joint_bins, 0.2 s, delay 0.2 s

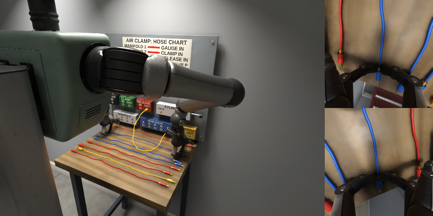R joints 73 47 -107 100 -57 -25 152, 506 -262 2, 19 -4 -98, 95 -24 19, 6, tips 0 -13 128, 23 101 130, 0 10 131, -23 102 129. L joints 71 43 -103 98 -61 -27 152, 511 236 3, 19 4 -98, -96 -18 -19, 6, tips 0 13 129, 23 -103 129, 0 -10 131, -23 -102 129. Torso joints 865. Base. Camera -295 -495 604, 85 37 -37, 41 -91 3

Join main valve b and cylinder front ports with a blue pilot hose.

128 128 128 128 128 128 128 1 128 139 120 128 124 131 128 112 113 128 125 131 128 128 128 128 128 128 128 0 128 117 120 128 131 131 128 146 114 128 132 131 128 128 128 128
